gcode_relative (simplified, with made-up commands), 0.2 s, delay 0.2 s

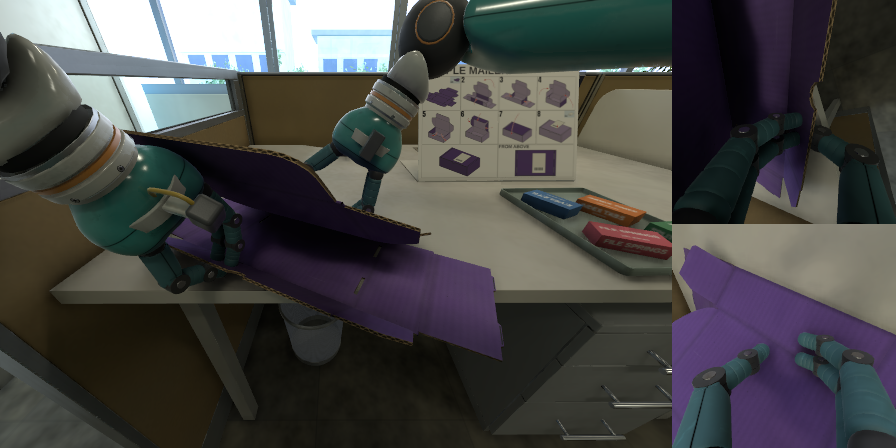R 490 15 61, -1 50 -86, -8 -86 -50, 29, tips 0 -25 146, 12 23 147, -12 19 144. L 411 132 48, 49 -19 -85, -76 38 -52, 0, tips 0 25 144, 12 11 140, -12 12 140. Base. Head 0 32. Camera 189 0 224, 85 0 -53, 0 -100 0

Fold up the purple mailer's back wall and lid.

T1 G91 G1 X1.1 Y-0.8 Z-1.7 A0.7 B0.1 C-0.2 S46.4
T1 M100 (middle) 0.0 1.1 -0.1
